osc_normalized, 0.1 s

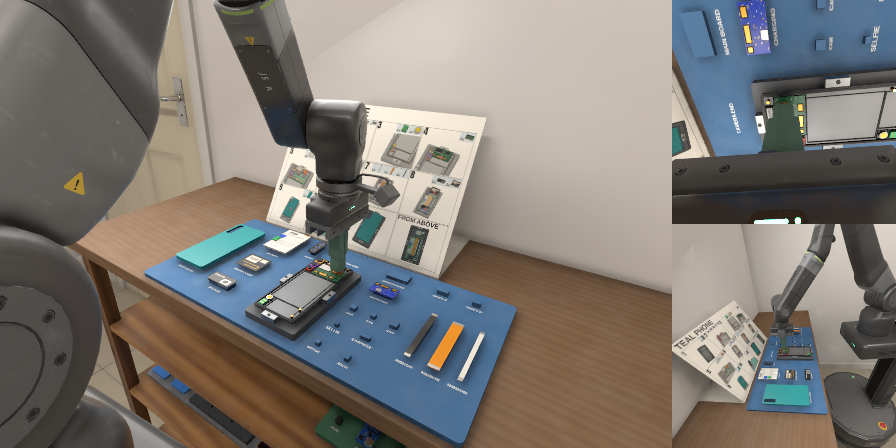R 529 32 51, 0 0 -100, -99 11 0, 0. Camera 44 -223 384, 80 43 -43, 48 -88 1

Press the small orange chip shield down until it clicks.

[0.000, 0.000, -0.006, 0.000, 0.000, 0.000, 0.99]
